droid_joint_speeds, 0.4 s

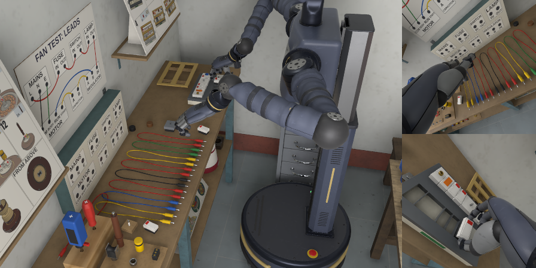R joints 87 68 -124 135 15 -69 89, 419 -278 860, 7 -16 -98, 100 1 7, 24, tips 16 20 124, 15 75 126, 6 45 63, -10 42 56, -22 42 51. L joints 68 107 -57 135 82 -62 35, 380 390 1069, 0 0 -100, -100 0 0, 0, tips 64 -96 80, 23 -80 105, 5 -84 111, -13 -78 106, -31 -69 91. Torso joints 702. Base. Camera 137 1464 1947, 17 -76 -63, -98 -19 -3

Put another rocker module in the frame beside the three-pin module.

[0.06, 0.23, 0.04, -0.15, 0.31, 0.56, -0.16, 0.90, 0.000, 0.000, 0.000, 0.000, 0.000, 0.000, 0.000, 0.000, 0.000, 0.000, 0.000, 0.000, 0.000, 0.000, 0.000, 0.00, -0.01, 0.00, 0.00, 0.00, -0.01, 0.00, 1.00, 0.000, 0.000, 0.000, 0.000, 0.000, 0.000, 0.000, 0.000, 0.000, 0.000, 0.000, 0.000, 0.000, 0.000, 0.000, 0.000, 0.000, 0.000, 0.000]
